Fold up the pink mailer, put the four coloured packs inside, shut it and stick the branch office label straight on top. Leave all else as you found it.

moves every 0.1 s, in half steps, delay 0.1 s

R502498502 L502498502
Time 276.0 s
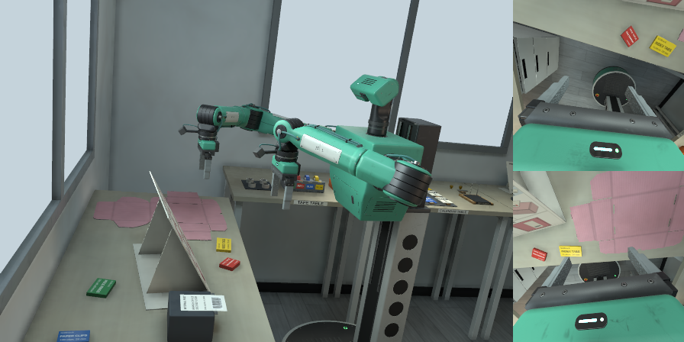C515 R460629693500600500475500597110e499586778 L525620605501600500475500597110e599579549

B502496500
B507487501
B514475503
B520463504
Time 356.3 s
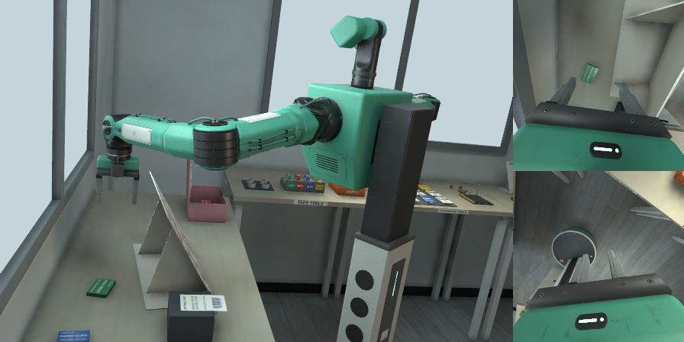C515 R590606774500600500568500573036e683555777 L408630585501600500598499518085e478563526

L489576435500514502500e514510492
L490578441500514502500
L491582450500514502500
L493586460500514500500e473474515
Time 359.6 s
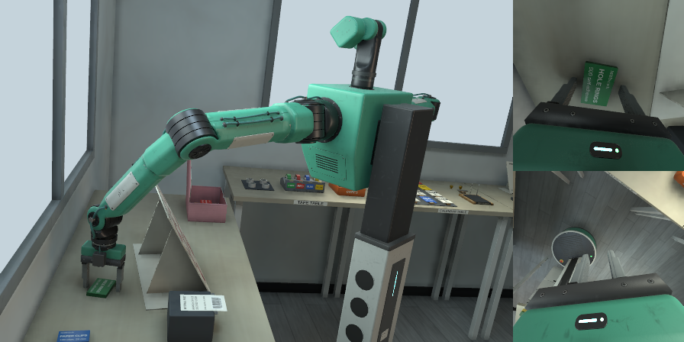C515 R590606774500600500568500573036e683555777 L406685567500600500600499495082e462562539

L502498500500500502500
hold
L502498500500500500500
hold
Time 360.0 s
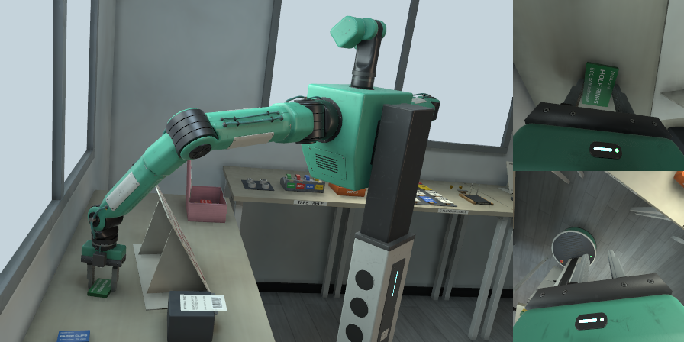C515 R590606774500600500568500573036e683555777 L406686568500600500600500494054e462562539

L502498500500500500497
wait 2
L502472498500496500496
L502444498500492500505
L502416498500488500500
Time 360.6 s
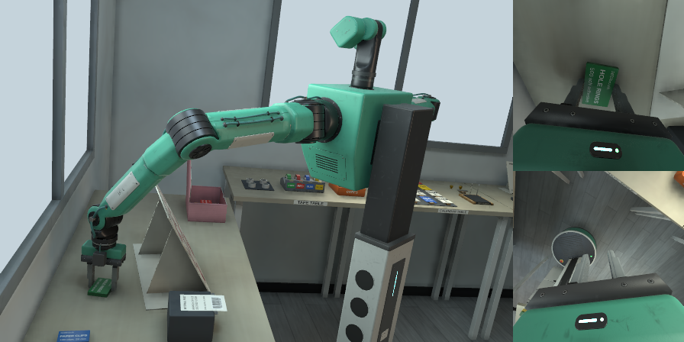C515 R590606774500600500568500573036e683555777 L406684568500600500600500495054e463561538

L502400498500486500500e547482454
L502390498500486500500e546482458
Re498496502 L502388498500484500500e543484463
L502392498500484500500e541492467
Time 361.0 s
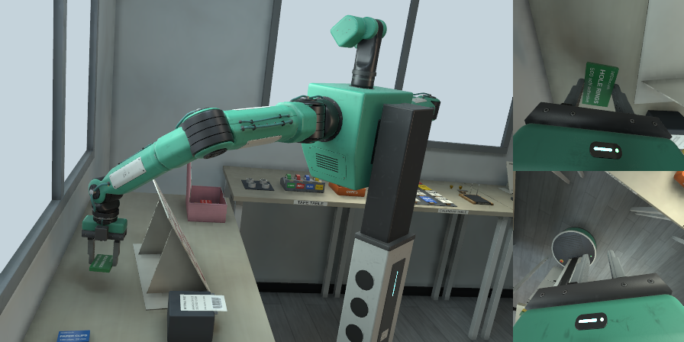C515 R590606774500600500568500573036e684554777 L406663568500600500600500505053e474557528

L502392498500484500500
L504390503500484498500
L507390505500484498500
L512392514500482500500
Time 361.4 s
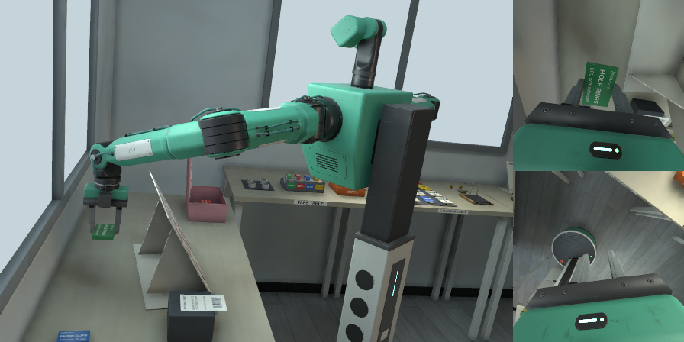C515 R590606774500600500568500573036e683554777 L406637568500600500598500519053e484556521

L516394523500480500500
L524402537500478498500e502506498
L530410550500476498500e495508503
L537420564500476500500
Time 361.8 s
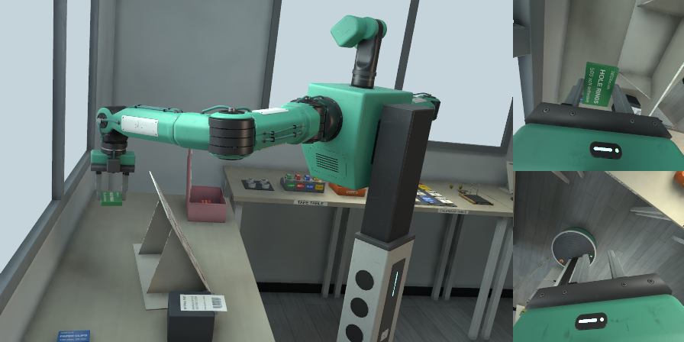C515 R590606774500600500568500573036e683554777 L409618573500600500595500532053e486556520

L544430573500476500500
L548442580500476498500
L550454584500476498500
L553466589502476500500
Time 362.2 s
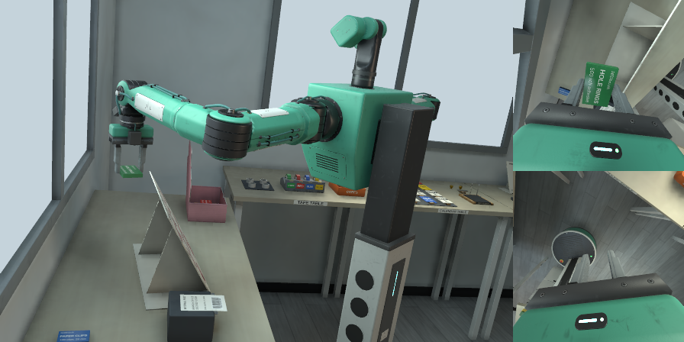C515 R590606774500600500568500573036e683554777 L419601590500600500586500551053e481556523

L555474591502476500500
L554480593500478498500
L554486593500478498500
L554492593502478498500
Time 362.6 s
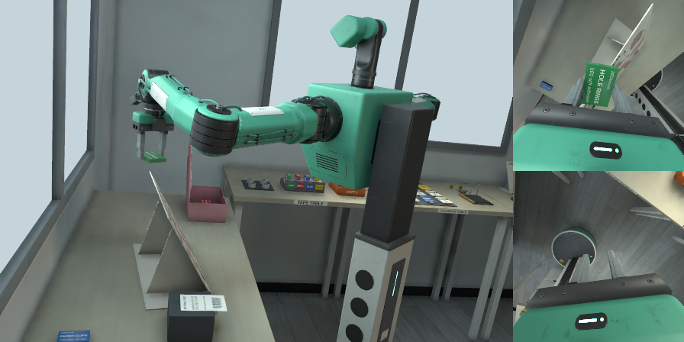C515 R590606774500600500568500573036e683554777 L429596608500600500577501563053e474555528

L554494593502478500500
L554496593502480500500
L554498593500480498500
Re496500501 L556502596500480498500e439494576
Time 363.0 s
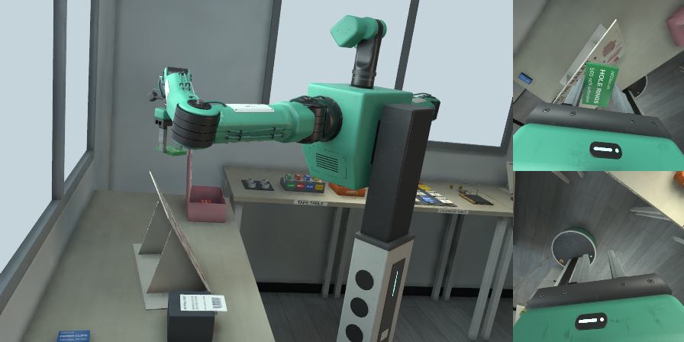C515 R590606774500600500568500573036e683554777 L441595631500600500565500576053e459555543

L554506595502478500500e442490583
L550508594502478500500
L548512594500478500500
L546518596500478500500
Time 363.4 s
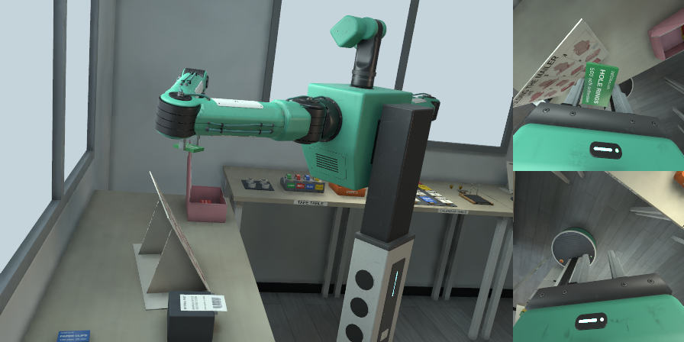C515 R590606775500600500568500573036e683555777 L451597649500600500554500584053e449554557

L542524595502478498500
L537532596502478498500e466504608
L534536594502478500500e472508609
L530542591502478500500e479512604
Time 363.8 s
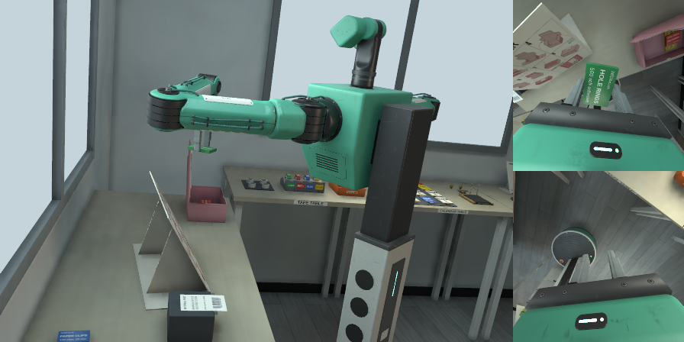C515 R590606775500600500568500573036e684555777 L460602670500600499539500592053e440555580

L526548590502476500500
L519554587502478500500
L515560584502478500500
L510568579502478500500
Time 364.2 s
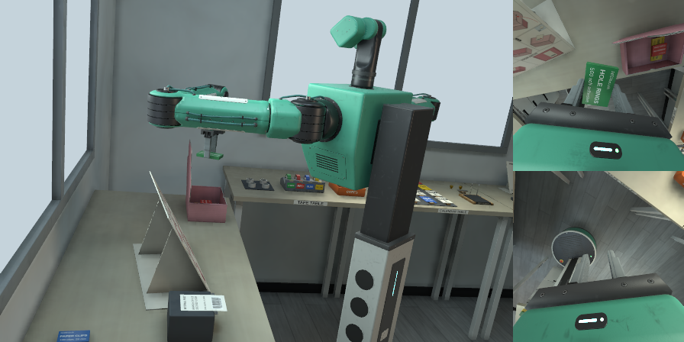C515 R590606775500600500568500573036e684555776 L465613690500600500523500597053e436559602

L504574576502478500500
L499574573502480500500
L497576573502480500500e515536574
L497578571500480500500
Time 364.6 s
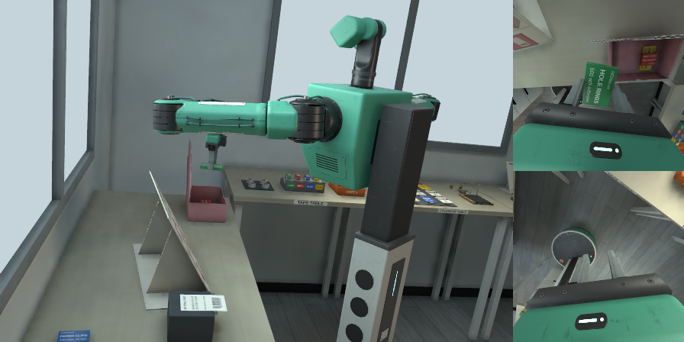C515 R590606775500600500568500573036e684555776 L467631710500600500505500600053e439569624

L497578571502480500500
L496578568502480500500
L494580564502482500500
L497584548502486500500e529544554
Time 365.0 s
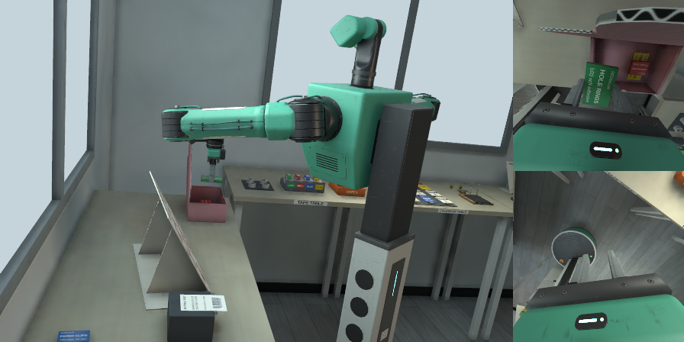C515 R590607775500600499568501573036e684555776 L467646724501600500491500600053e443576635

L497590530502490502500e526542537
L496592511e524546525
L496592499e522548514
L497588495e522546512
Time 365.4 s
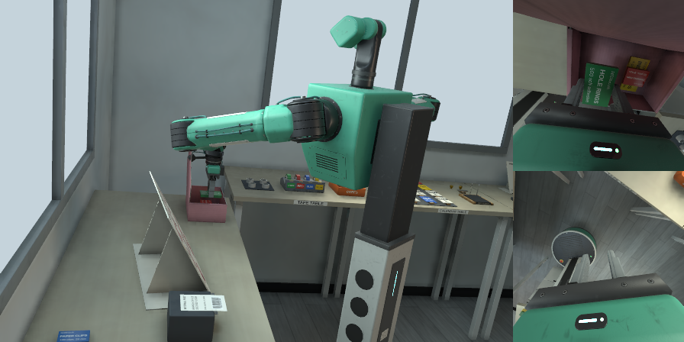C515 R590606775500600499568501573036e684555776 L466665732500600500484500599053e448586644

L499580496500500500500e522542512
L498558498
L500538498
L498516498
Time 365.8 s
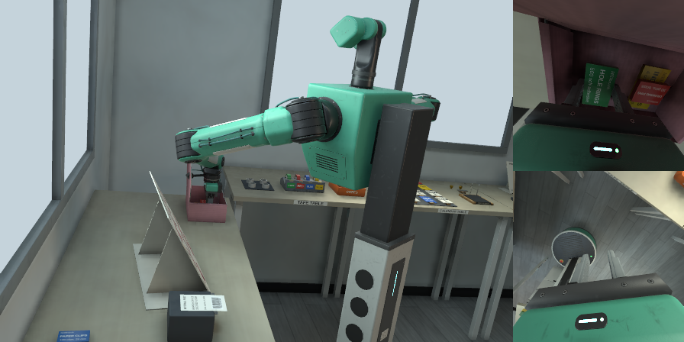C515 R590607775500600499568501573036e684555776 L466682732500600500484500599053e453594646

hold
hold
hold
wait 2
L499498496
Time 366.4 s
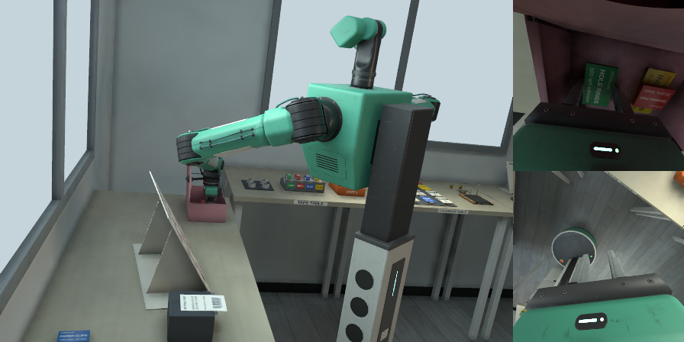C515 R590606775500600499568501573036e684555776 L466685732500600500484500599053e453596646

hold
L499498496
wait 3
L500498498500500500515
hold
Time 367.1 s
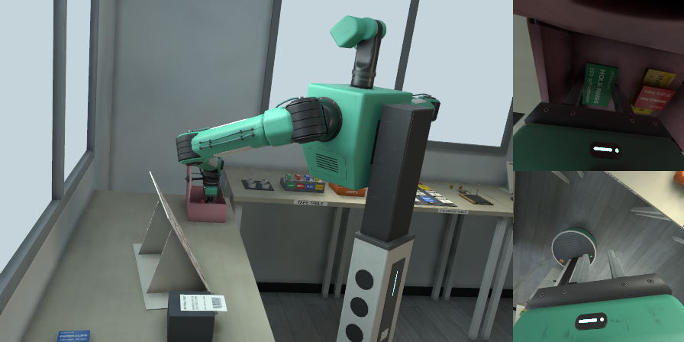C515 R590606775500600499568501573036e684555776 L466685732500600500484500599053e453596646

hold
hold
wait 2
L501474496
L501446496
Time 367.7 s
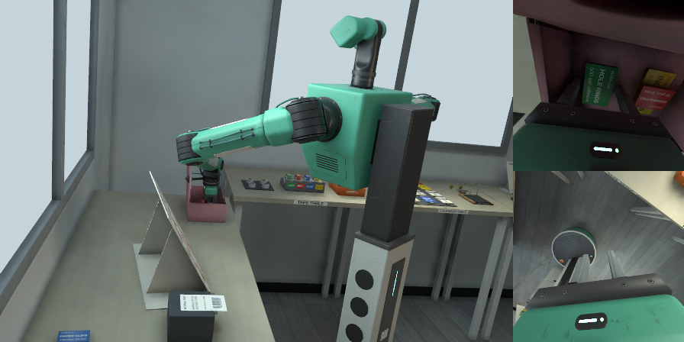C515 R590606775500600499568501573036e684555776 L466685732500600500484500599068e453596646

L498420498e481460492
L500404498e479450494
L500392498500498500500e479448492
L501392496e481450492
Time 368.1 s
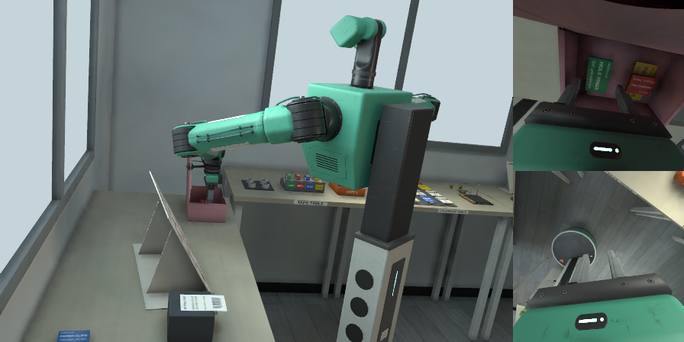C515 R590606775500600499568501573036e684555776 L466669732500600500484500599068e449587644

L500392498e484450497
L501392496e486450497
L501394494e487448494
L498392489
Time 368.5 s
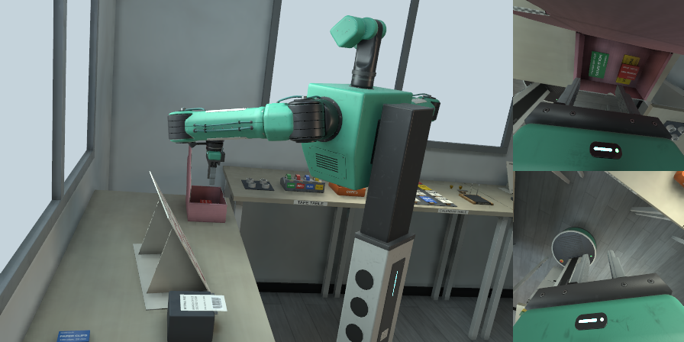C515 R590606775500600499568501573036e684555776 L466643732500600500483500599068e444573641

L496394479
L492398468500498498500
L489406451
L485416436e481454448
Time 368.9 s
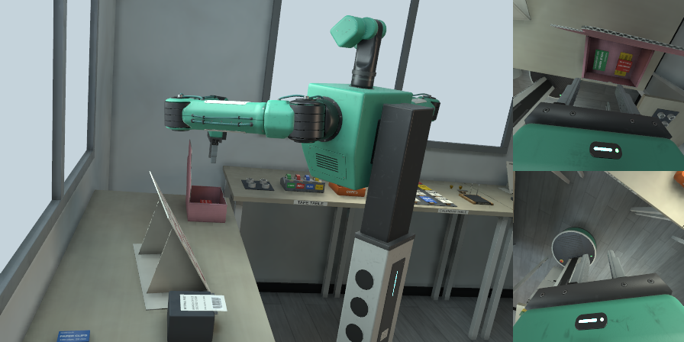C515 R590607775500600499568501573036e684555776 L465623728500600500482500598068e442566637

L481428425
L477436414
L476448408500498500500
L475458404
